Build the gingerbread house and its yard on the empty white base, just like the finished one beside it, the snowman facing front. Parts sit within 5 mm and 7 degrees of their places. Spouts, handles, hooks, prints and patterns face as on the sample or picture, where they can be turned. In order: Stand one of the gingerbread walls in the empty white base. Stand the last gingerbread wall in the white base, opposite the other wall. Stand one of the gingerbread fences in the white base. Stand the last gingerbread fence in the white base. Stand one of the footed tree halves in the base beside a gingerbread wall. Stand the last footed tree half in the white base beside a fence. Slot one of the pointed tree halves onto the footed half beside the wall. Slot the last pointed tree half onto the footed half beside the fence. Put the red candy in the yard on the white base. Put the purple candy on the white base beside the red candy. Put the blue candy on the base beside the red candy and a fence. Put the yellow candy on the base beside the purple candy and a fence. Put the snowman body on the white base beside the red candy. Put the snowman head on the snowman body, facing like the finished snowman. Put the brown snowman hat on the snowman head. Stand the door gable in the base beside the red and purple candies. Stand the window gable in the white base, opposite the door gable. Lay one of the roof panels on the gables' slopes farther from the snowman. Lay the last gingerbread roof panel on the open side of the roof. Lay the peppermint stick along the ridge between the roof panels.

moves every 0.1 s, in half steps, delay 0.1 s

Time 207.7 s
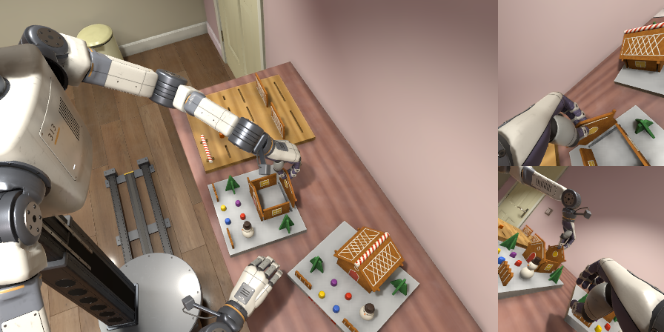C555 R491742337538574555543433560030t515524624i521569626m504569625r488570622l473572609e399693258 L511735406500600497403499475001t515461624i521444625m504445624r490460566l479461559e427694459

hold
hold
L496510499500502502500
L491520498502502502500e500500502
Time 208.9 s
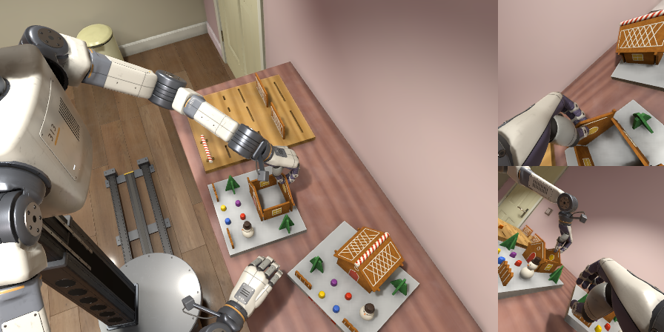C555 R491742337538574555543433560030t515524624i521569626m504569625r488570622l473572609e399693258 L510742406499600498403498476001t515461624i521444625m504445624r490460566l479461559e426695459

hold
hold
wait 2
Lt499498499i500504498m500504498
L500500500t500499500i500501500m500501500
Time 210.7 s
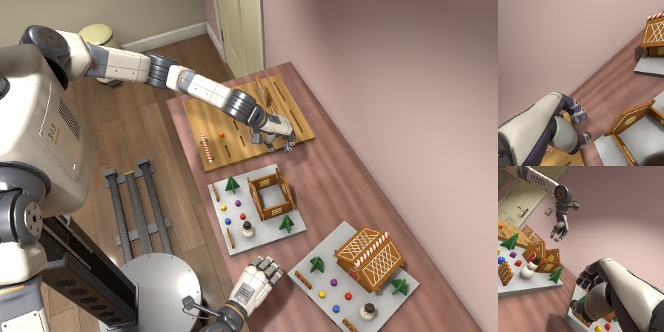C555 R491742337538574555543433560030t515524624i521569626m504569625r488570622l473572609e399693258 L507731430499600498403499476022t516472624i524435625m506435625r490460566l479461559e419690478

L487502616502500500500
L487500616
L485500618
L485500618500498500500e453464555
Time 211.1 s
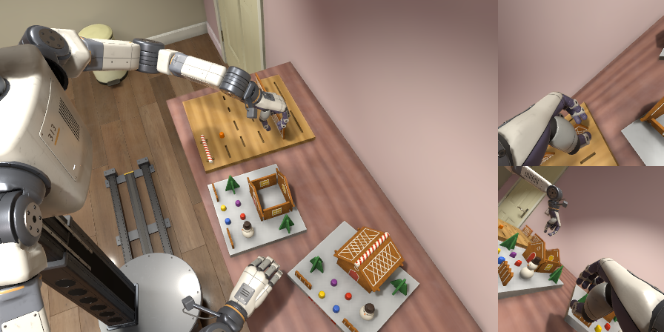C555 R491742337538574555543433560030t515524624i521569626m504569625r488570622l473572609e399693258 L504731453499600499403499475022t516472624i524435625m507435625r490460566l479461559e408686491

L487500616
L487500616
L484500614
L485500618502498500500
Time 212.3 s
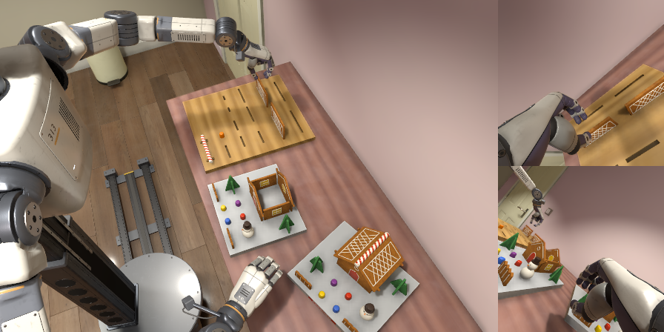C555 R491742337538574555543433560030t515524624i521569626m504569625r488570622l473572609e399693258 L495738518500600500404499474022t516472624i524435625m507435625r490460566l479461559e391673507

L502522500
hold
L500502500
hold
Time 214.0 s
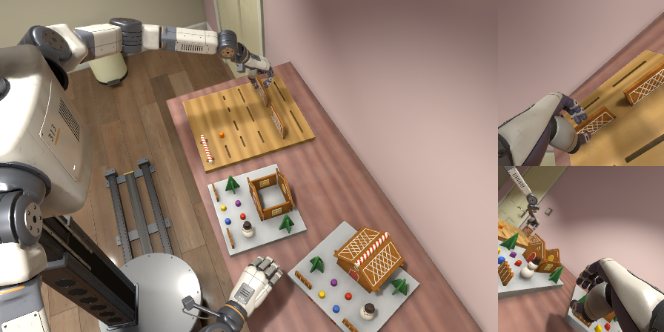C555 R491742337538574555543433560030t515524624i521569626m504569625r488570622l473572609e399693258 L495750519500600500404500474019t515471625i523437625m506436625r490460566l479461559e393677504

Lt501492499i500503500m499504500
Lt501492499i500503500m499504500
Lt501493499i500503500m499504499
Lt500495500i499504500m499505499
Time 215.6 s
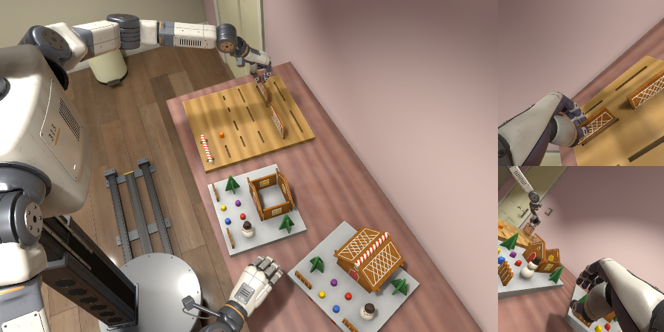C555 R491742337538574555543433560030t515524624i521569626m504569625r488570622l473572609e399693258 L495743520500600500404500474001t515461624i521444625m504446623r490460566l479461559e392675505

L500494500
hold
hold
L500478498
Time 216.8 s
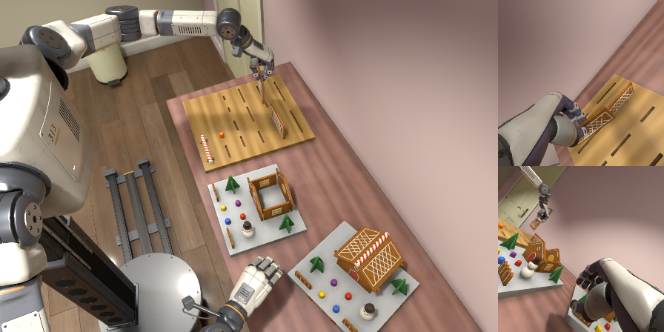C555 R491742337538574555543433560030t515524624i521569626m504569625r488570622l473572609e399693258 L495726501489599499401489497001t515461624i521444625m504446623r490460566l479461559e394669508

L503502420500538518500e545504480
L503500420502536518500e547500479
L503500420502536518500
L505500419502536518500
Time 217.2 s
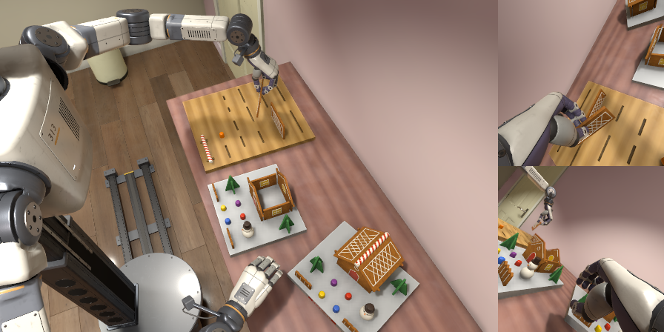C555 R491742337538574555543433560030t515524624i521569626m504569625r488570622l473572609e399693258 L495726485477597504405476522001t515461624i521444625m504446623r490460566l479461559e402670504

L504500417504536518500
L502500418506536517500
L502500418506536517500
L502500418507536515500
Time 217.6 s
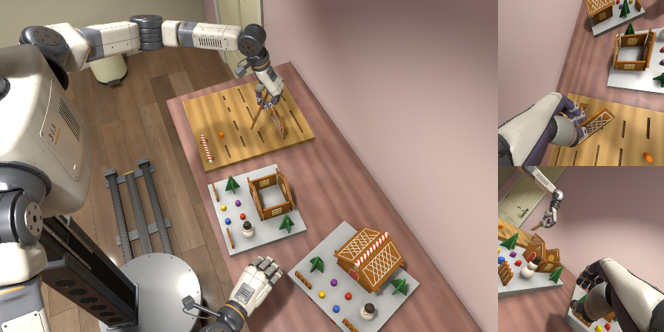C555 R491742337538574555543433560030t515524624i521569626m504569625r488570622l473572609e399693258 L496726469467593514418464544001t515461624i521444625m504446623r490460566l479461559e413672497

L502500418507536515500
L502500416509536514500
L502500416509536514500
L500502416511536514500
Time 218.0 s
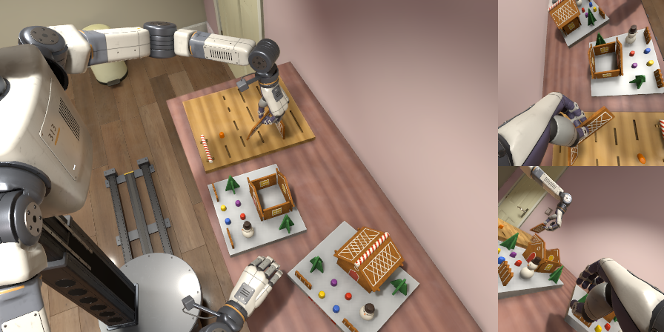C555 R491742337538574555543433560030t515524624i521569626m504569625r488570622l473572609e399693258 L496726453463589528435454560001t515461624i521444625m504446623r490460566l479461559e424672488

L500502416513536513500
L500502416515536511500
L500500416515534511500e549488434
L497500415514536509500
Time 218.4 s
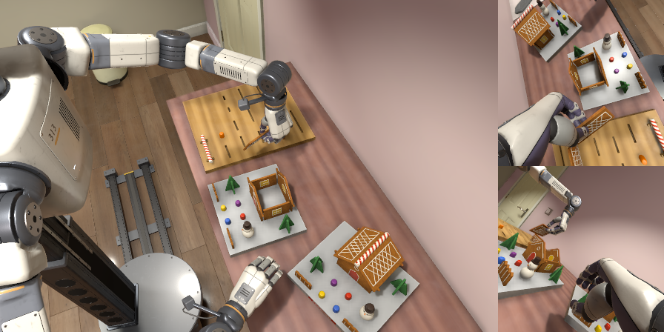C555 R491742337538574555543433560030t515524624i521569626m504569625r488570622l473572609e399693258 L496726437465582545456443569001t515461624i521444625m504446623r490460566l479461559e434672476

L499500414514536509500
L498502406516536507500
L499504402516532507500
L498516408511522504500
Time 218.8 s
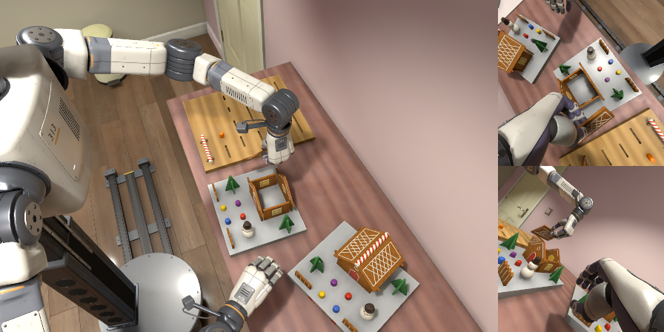C555 R491742337538574555543433560030t515524624i521569626m504569625r488570622l473572609e399693258 L496726420473574561477433571001t515461624i521444625m504446623r490460566l479461559e443670461

L500526424505512503500
L499534459
L499532486500502500500
L500522502
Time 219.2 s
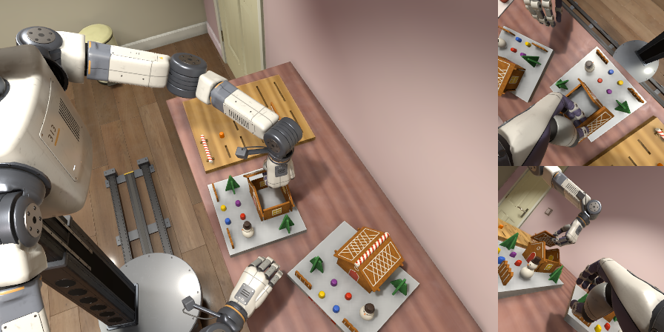C555 R491742337538574555543433560030t515524624i521569626m504569625r488570622l473572609e399693258 L497731407477571566485430570001t515461624i521444625m504446623r490460566l479461559e447671446

L500510502
L500502500
hold
hold
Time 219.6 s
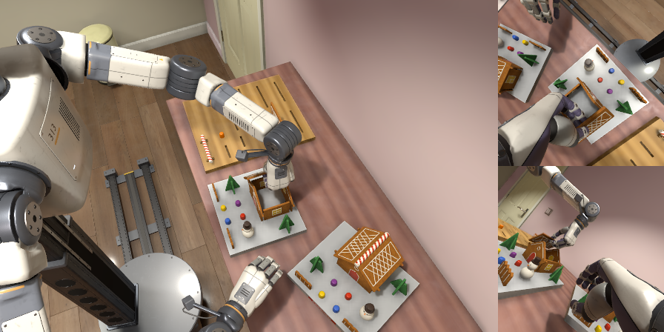C555 R491742337538574555543433560030t515524624i521569626m504569625r488570622l473572609e399693258 L497734407477571566485430570001t515461624i521444625m504446623r490460566l479461559e446673446

hold
hold
L500504498
L501508494500502500500
L502510491502502502500
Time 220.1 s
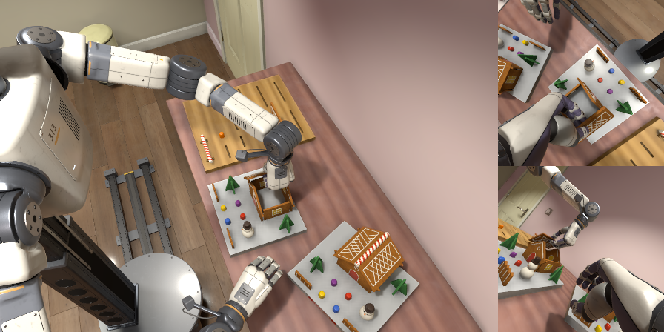C555 R491742337538574555543433560030t515524624i521569626m504569625r488570622l473572609e399693258 L497734407477571566485430570001t515461624i521444625m504446623r490460566l479461559e446673446

L502508491
L503508493507500503500
L501510496509500502500
L501510494511500504500e507490468
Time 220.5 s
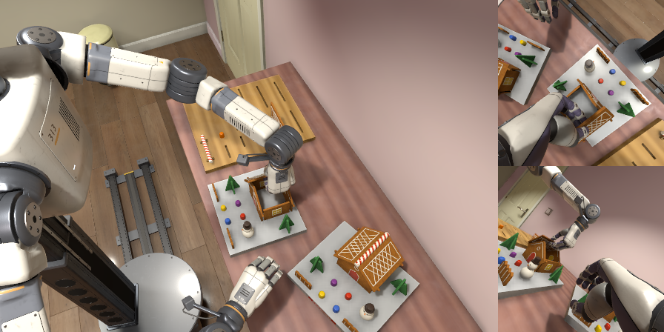C555 R491742337538574555543433560030t515524624i521569626m504569625r488570622l473572609e399693258 L497736406477570568486429569001t515461624i521444625m504446623r490460566l479461559e447673442

L501510496513500503500e509486467
L503506495
hold
hold
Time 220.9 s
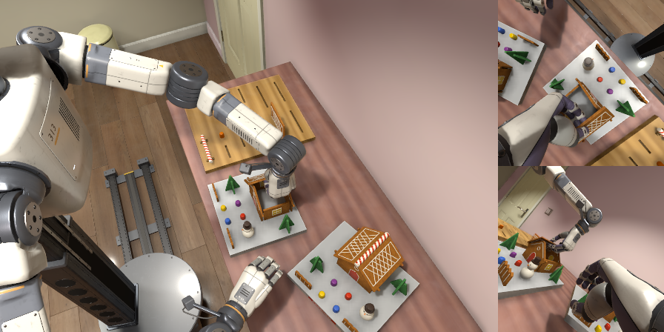C555 R491742337538574555543433560030t515524624i521569626m504569625r488570622l473572609e399693258 L497737405475564573488423563001t515461624i521444625m504446623r490460566l479461559e448671436

hold
hold
hold
Lt499498499i500502499m500502499
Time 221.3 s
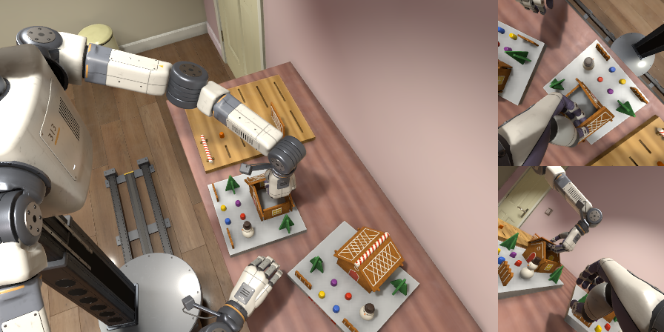C555 R491742337538574555543433560030t515524624i521569626m504569625r488570622l473572609e399693258 L497737405475564573488424563001t515461624i521444625m504446623r490460566l479461559e448671436

Lt500499500i500501500m500501500
Lt500502500i500498500m500498500e504492499
Lt500503500i500495500m500496500
Lt500512499i500489500m500488500
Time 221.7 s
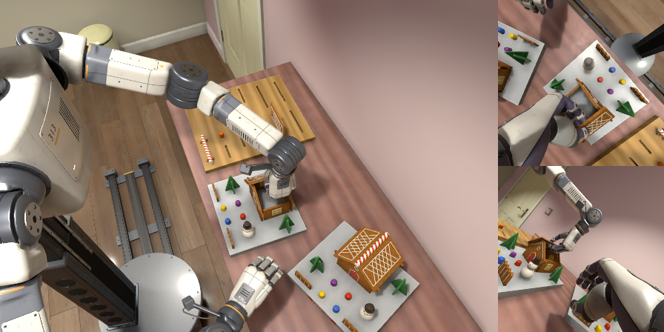C555 R491742337538574555543433560030t515524624i521569626m504569625r488570622l473572609e399693258 L497738405475564573488424563004t515463625i521444625m504445624r490460566l479461559e448671436

Li501489500m501488501
Lt500508500i502492501
Lt500502500i502498500m501498501
Li501501501m501500501
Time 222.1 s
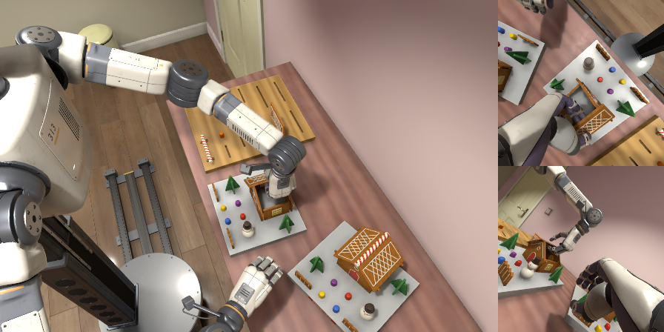C555 R491742337538574555543433560030t515524624i521569626m504569625r488570622l473572609e399693258 L497737405475564573488423563027t515474624i522432625m505433624r490460566l479461559e448670436

hold
Li500501500e504494501
hold
L502498498
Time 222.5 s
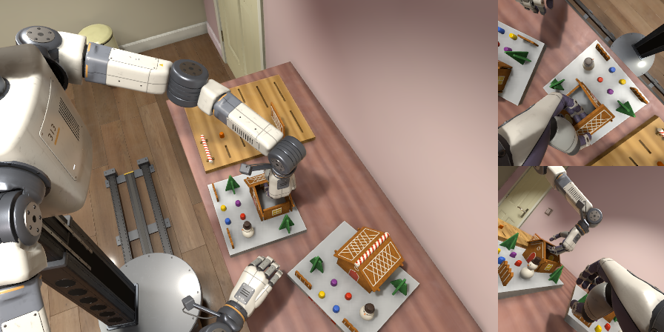C555 R491742337538574555543433560030t515524624i521569626m504569625r488570622l473572609e399693258 L497737405475564573488423563026t515474624i523433625m506432625r490460566l479461559e449670436

L501496496
L502492491
L503488487
L506482480
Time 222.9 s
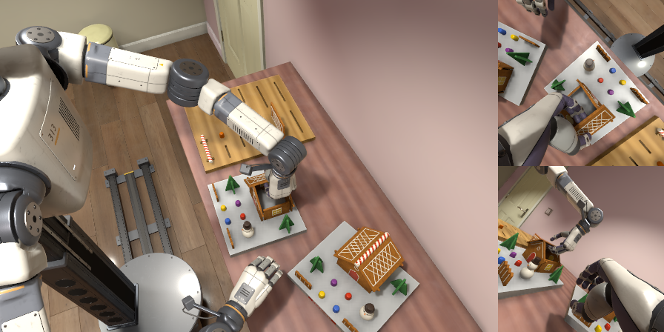C555 R491742337538574555543433560030t515524624i521569626m504569625r488570622l473572609e399693258 L497736404475564573488424563026t515474624i523433625m506432625r490460566l479461559e449669436

L507474478
L508466492500498500500
L509458521500496500500
L509460549494488499500
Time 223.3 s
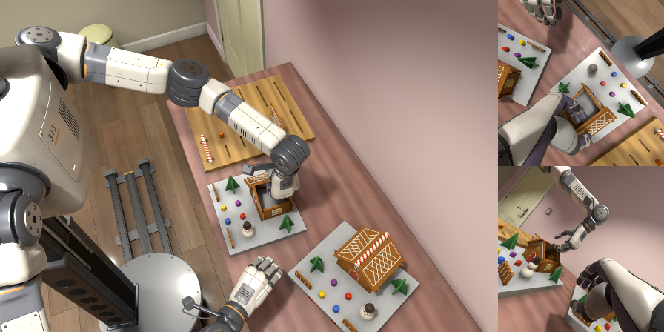C555 R491742337538574555543433560030t515524624i521569626m504569625r488570622l473572609e399693258 L499731401475564573487424563026t515474624i523433625m506432625r490460566l479461559e450666433

L511470567487478497500
L510482572484470493500
L510488565484466491500
L509492557484466491500e482500576
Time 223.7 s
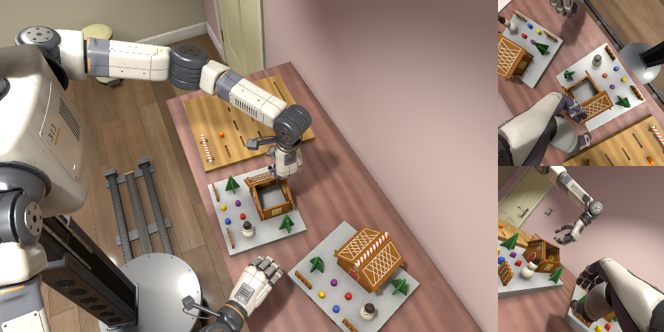C555 R491742337538574555543433560030t515524624i521569626m504569625r488570622l473572609e399693258 L501725414467571562474430566026t515474624i523433625m506432625r490460566l479461559e449665447

L508494556484466491500e477506571
L508496556485466489500e472512568
L507498558485464489500
L507498558485464487500
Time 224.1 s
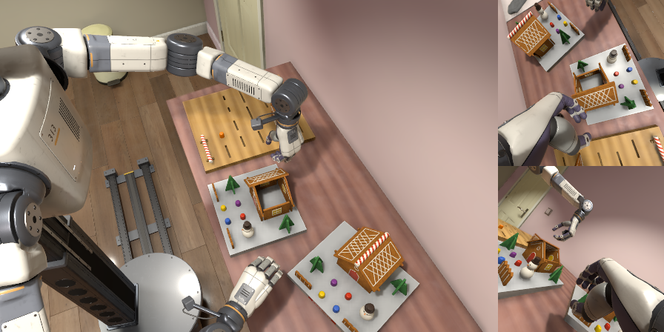C555 R491742337538574555543433560030t515524624i521569626m504569625r488570622l473572609e399693258 L502724424459579545454440565026t515474624i523433625m506432625r490460566l479461559e445666461

L507498558487464487500
L506498556488466484500
L507498558488466484500
L506498556490466484500
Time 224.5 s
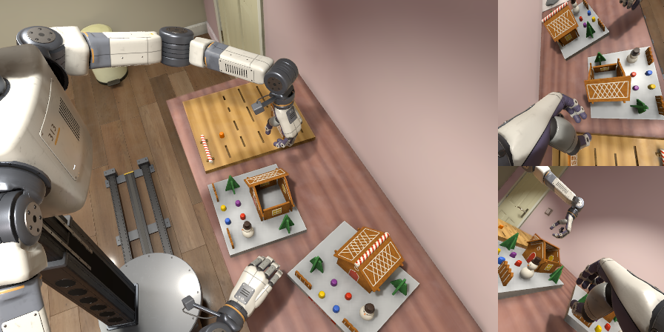C555 R491742337538574555543433560030t515524624i521569626m504569625r488570622l473572609e399693258 L503724435459587527433451556026t515474624i523433625m506432625r490460566l479461559e438668474

L504500556490466484500
L504500556492466483500
L504500556494466483500
L504500554494464481500
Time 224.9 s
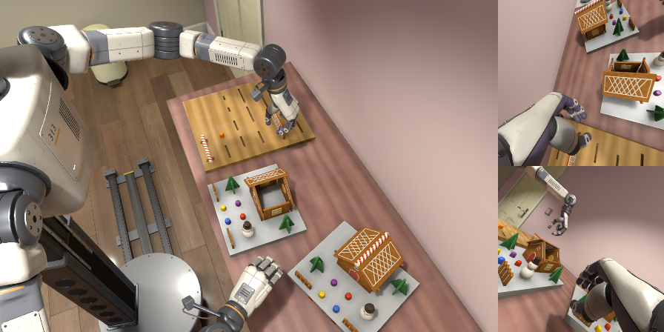C555 R491742337538574555543433560030t515524624i521569626m504569625r488570622l473572609e399693258 L504724446464593512417463541026t515474624i523433625m506432625r490460566l479461559e429670484

L504500554496464480500
L503502553496466482500
L503502553498466482500
L503506553500466482500
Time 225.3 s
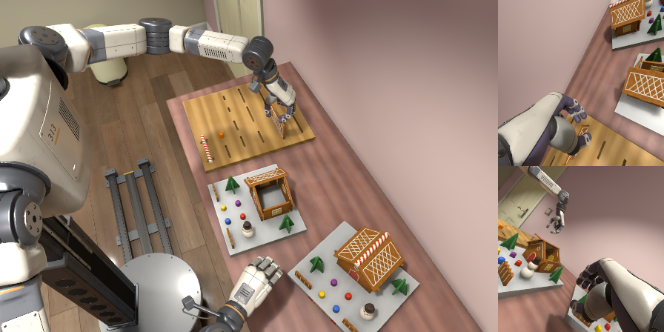C555 R491742337538574555543433560030t515524624i521569626m504569625r488570622l473572609e399693258 L506725456475597502405475520026t515474624i523433625m506432625r490460566l479461559e420672492

L503506553502466481500e461498529
L503510551502466481500
L503512551502464481500
L503522553504464481500
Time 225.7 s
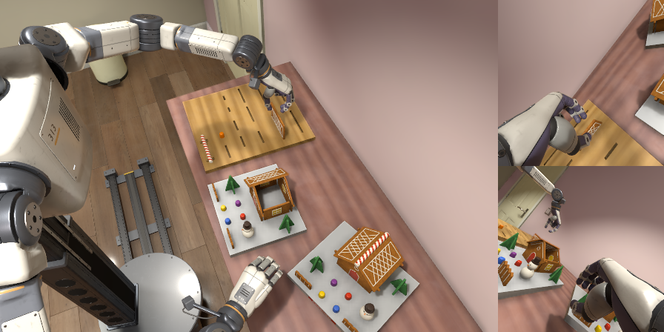C555 R491742337538574555543433560030t515524624i521569626m504569625r488570622l473572609e399693258 L507726467488599498401488496026t515474624i523433625m506432625r490460566l479461559e412672498

L504532556504466483500
L503548553505474487500
L503562540504484491500
L503564524
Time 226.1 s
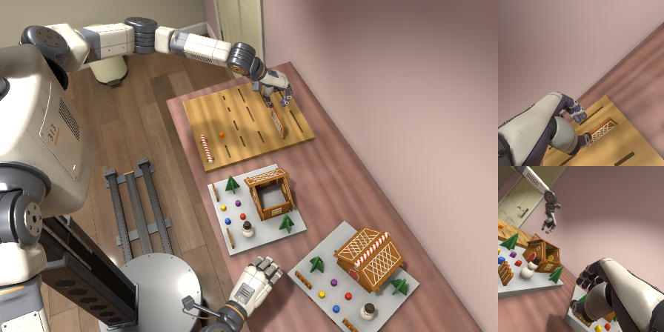C555 R491742337538574555543433560030t515524624i521569626m504569625r488570622l473572609e399693258 L508733477499600500403499475026t515474624i523433625m506432625r490460566l479461559e407675499

L502550510
L502530502
L500516498
hold
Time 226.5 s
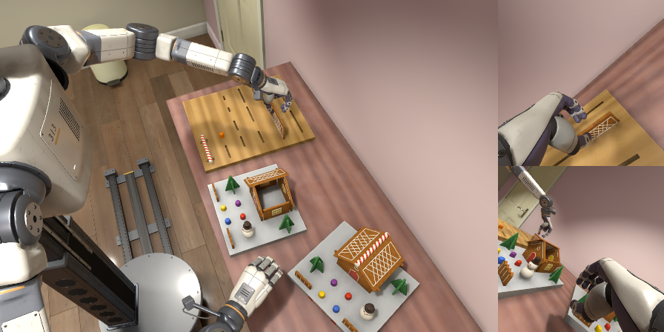C555 R491742337538574555543433560030t515524624i521569626m504569625r488570622l473572609e399693258 L508743479500600500404500474026t515474624i523433625m506432625r490460566l479461559e406679497

hold
hold
L500500500
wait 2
L500516502t500498500m500501500
L500530502t500493499i500503500m500503499r500500498l500500499
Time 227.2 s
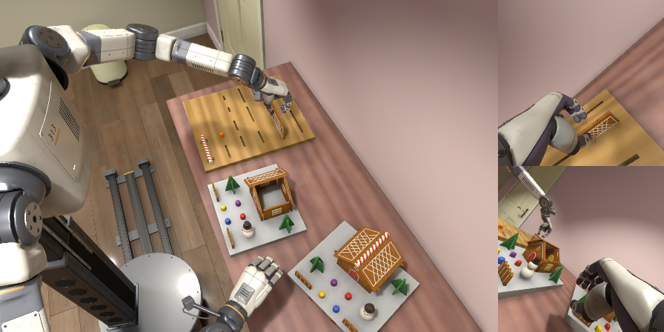C555 R491742337538574555543433560030t515524624i521569626m504569625r488570622l473572609e399693258 L508743479500600500404500474026t515474624i523433625m506432625r490460566l479461559e406679497

L500538500t500498500i500501500m500501500r501500500l500500501
L500530500t500494499i500503499m500504499r500500499l500500499
Lt500502500i501500500m500500501r500500501l500500501
L498506500t500502501
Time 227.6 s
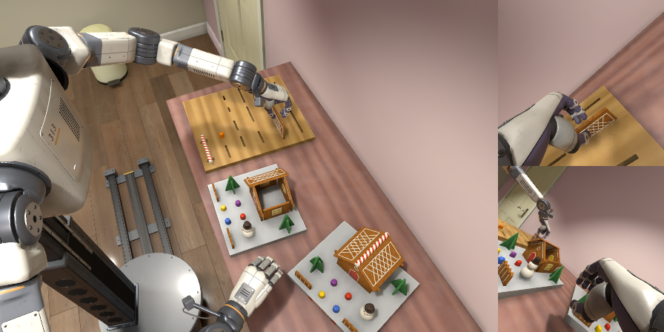C555 R491742337538574555543433560030t515524624i521569626m504569625r488570622l473572609e399693258 L508749479500600500404500474018t515468624i523436625m506436625r490460565l479461559e406682495

Li500499501
hold
hold
Lt500494500i498503500m499504499
hold
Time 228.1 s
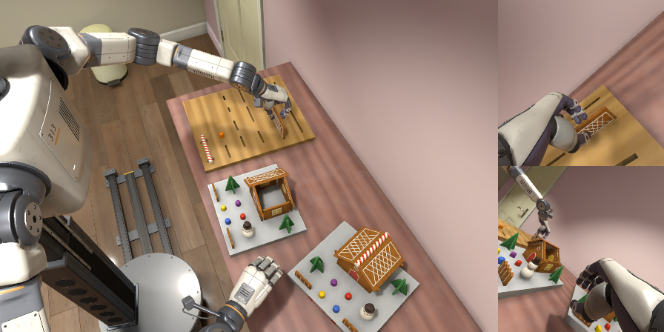C555 R491742337538574555543433560030t515524624i521569626m504569625r488570622l473572609e399693258 L508750479500600500404500474022t515471625i524435626m506435626r490460566l478461560e406682495

Lt500494500m499504499
Lt501493499i499503500m499504499
Lt501493499i500503500m499504499
Li500504499m499504499
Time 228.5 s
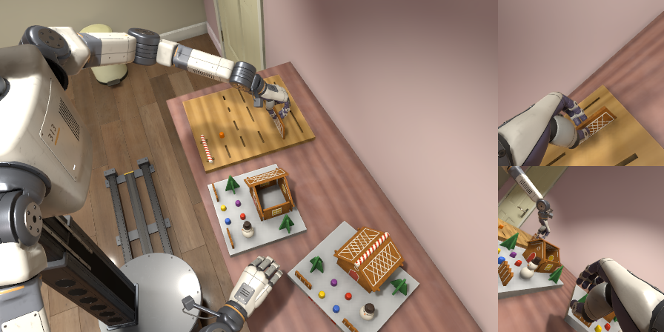C555 R491742337538574555543433560030t515524624i521569626m504569625r488570622l473572609e399693258 L508750479500600500404500474009t516463624i522438626m505440624r490460566l478461560e406682495

Li500504499m500504499
Lt500498499i499504499m500504499
Lt500496499m500504500
Lt499493499
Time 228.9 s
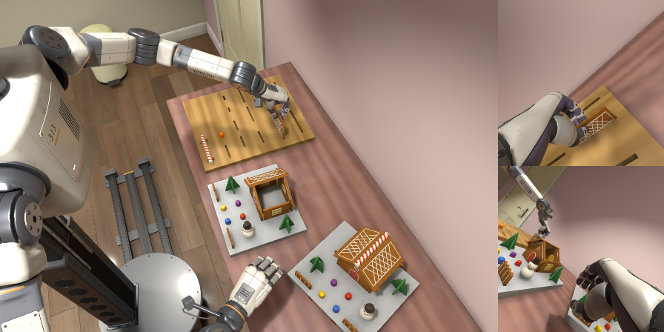C555 R491742337538574555543433560030t515524624i521569626m504569625r488570622l473572609e399693258 L508750479500600500404500474003t516461624i521442625m504443624r490460566l478461560e406682495

Lt499491498i500503500m500504499
Lt499490497m501506497
Lt499491497i501504499
L500492500
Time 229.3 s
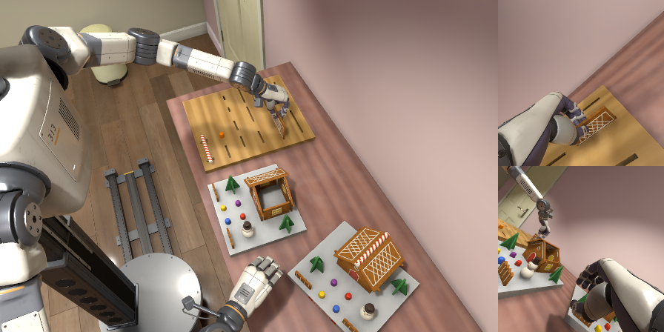C555 R491742337538574555543433560030t515524624i521569626m504569625r488570622l473572609e399693258 L508750479500600500404500474002t515460625i521442626m504444625r490460566l478461560e406682495

L500478500
L502464500
L500460500e501478514
L500468500
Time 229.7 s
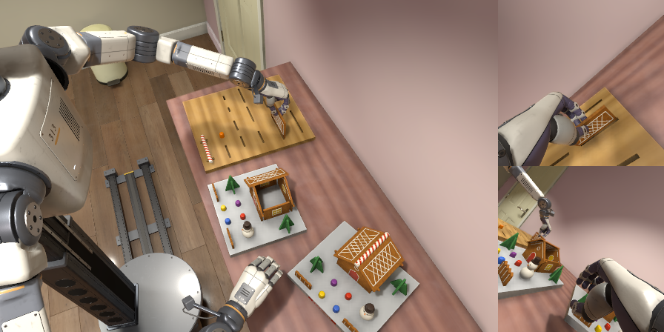C555 R491742337538574555543433560030t515524624i521569626m504569625r488570622l473572609e399693258 L508745479500600500404500474002t515460625i522442625m505444624r490460566l478461560e406681496

L500482500
L500496500
hold
hold
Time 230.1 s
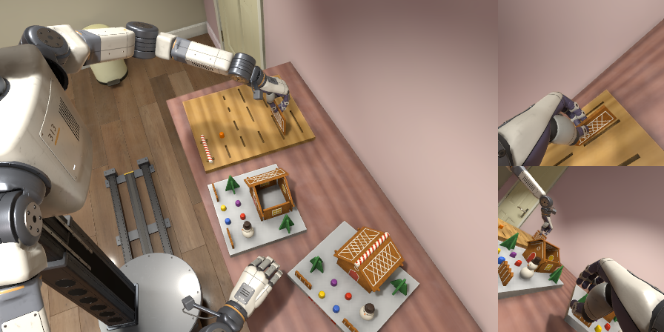C555 R491742337538574555543433560030t515524624i521569626m504569625r488570622l473572609e399693258 L508742479500600500404500474002t515460625i522442625m505444624r490460566l478461560e406678498

hold
L500476498
L499452494
L499424486500502500500
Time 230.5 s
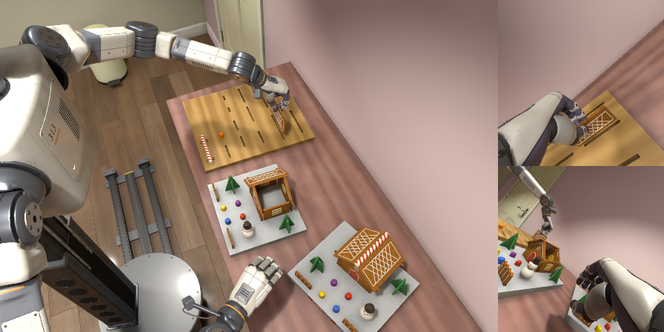C555 R491742337538574555543433560030t515524624i521569626m504569625r488570622l473572609e399693258 L508739479500600500404500474002t515460625i522442625m505444624r490460566l478461560e406678498

L496412474500506498500
L495412460501518494500
L493426448502530489500
L492448444503536487500
